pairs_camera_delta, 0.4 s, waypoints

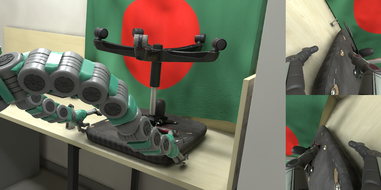R 157 217 1302, 47 16 87, 29 90 -33, 89, tips 0 -47 146, 12 46 147, -12 73 143. L -246 126 1547, 55 18 82, 68 -67 -31, 88, tips 0 47 145, 12 -46 146, -12 -71 143. Camera 591, 7 -97 -25

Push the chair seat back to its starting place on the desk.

R: position x=-6 y=-37 z=-61 rotation rx=-0.4 ry=+0.2 rz=+0.4 grip=+37 thumb thumb_x=+0 thumb_y=-20 thumb_z=+0 index index_x=+0 index_y=+21 index_z=+0 middle middle_x=+0 middle_y=+19 middle_z=-6 | L: position x=-36 y=-44 z=-42 rotation rx=-0.6 ry=-0.3 rz=-0.1 grip=+30 thumb thumb_x=+0 thumb_y=+20 thumb_z=+0 index index_x=+0 index_y=-20 index_z=+0 middle middle_x=+0 middle_y=-4 middle_z=+3
